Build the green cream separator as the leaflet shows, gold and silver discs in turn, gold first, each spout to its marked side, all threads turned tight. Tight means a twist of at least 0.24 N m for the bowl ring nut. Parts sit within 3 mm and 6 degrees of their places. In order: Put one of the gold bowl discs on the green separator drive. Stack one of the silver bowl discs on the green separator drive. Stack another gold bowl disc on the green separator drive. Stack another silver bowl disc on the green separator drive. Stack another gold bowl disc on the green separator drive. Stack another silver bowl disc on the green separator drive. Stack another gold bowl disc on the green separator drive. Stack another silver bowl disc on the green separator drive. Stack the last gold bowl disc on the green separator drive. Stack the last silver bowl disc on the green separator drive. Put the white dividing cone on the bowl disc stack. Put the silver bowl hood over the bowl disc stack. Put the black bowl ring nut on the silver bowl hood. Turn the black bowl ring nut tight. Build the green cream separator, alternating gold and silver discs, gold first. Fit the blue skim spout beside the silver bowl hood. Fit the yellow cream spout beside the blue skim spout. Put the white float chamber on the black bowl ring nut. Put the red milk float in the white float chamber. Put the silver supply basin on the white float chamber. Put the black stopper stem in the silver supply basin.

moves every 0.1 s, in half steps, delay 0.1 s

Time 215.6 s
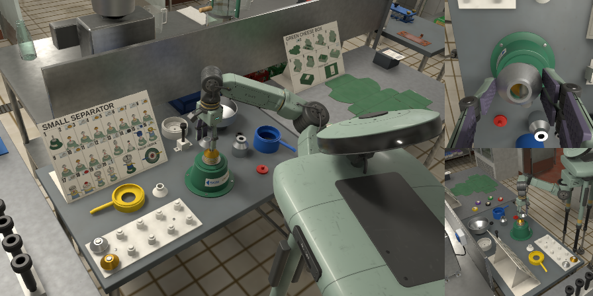C540 R506721528499600499439501579057e590690523

R520498529e517494495
hold
R500500500
R499500498502500499500
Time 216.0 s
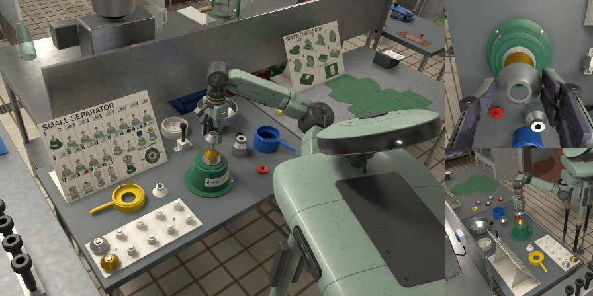C540 R509721533500600499439500579057e594690522

hold
R500504500
R500520500
R502540499
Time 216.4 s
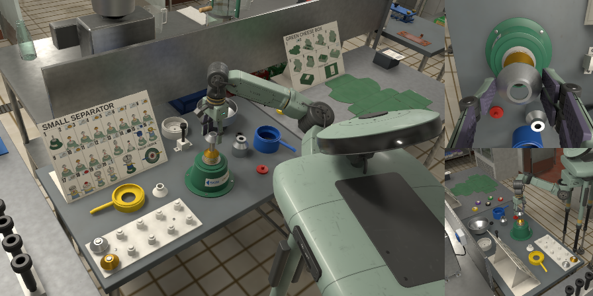C540 R509722533500600500439500579057e594689522

R500554500
R500558500
R500558500
R500554500
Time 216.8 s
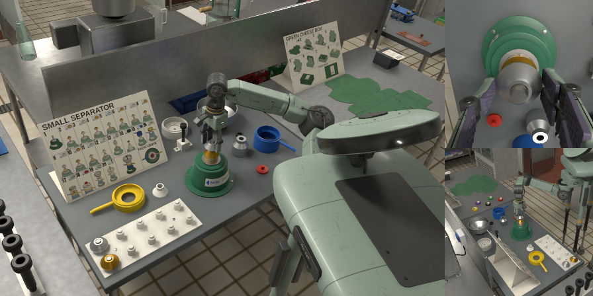C540 R509732533500600500439500579057e596694524

R500536500
R500516500500498500509
hold
R500500500500500500500
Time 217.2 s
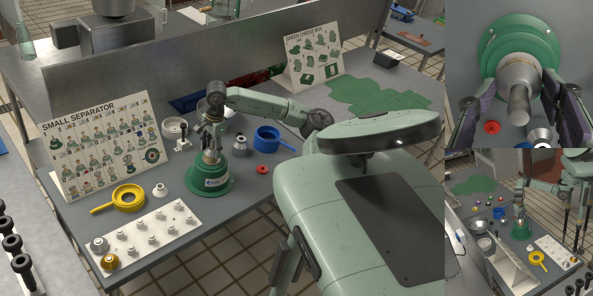C540 R509739533500600500438500579059e597698525

hold
hold
hold
R497472497500502500500
R492446490500504500500
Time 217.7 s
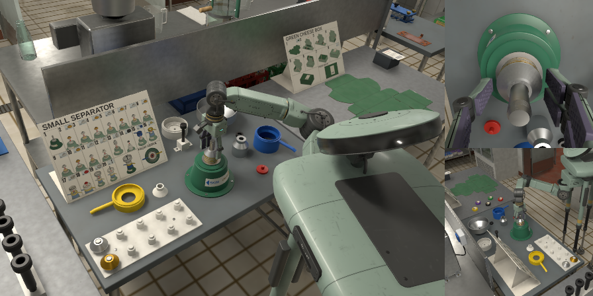C540 R509739533500600500439500579066e597698525

R482434475500508500500
R468442457500516500500
R449460436500524500500
R436482420500530500500
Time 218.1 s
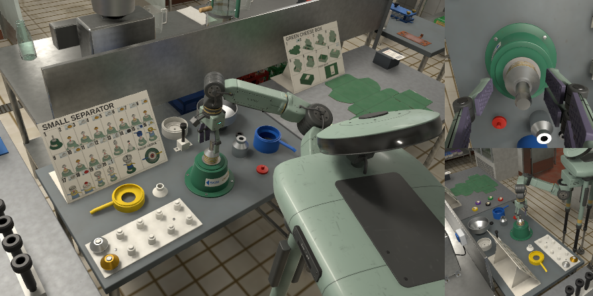C540 R506727528500600500444500583066e593691523

R431506411500532500500
R430522409500534500500
R431532411500534500500
R431536411500532500500
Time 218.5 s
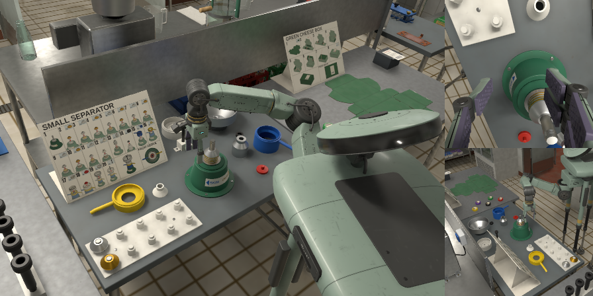C540 R493727511500600500463500593066e580686521

R432540413500532500500e422512494
R432540415499532503500e419528495
R432542413499534503500e417524490
R432540413501534502500
